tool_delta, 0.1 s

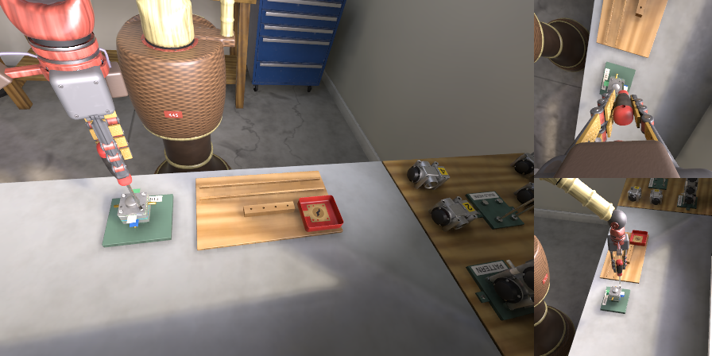R -218 350 297, -2 100 -2, 48 0 -88, 30. Camera 601, 10 77 63, 99 -13 0

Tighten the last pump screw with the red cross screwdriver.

R501500502501500564491
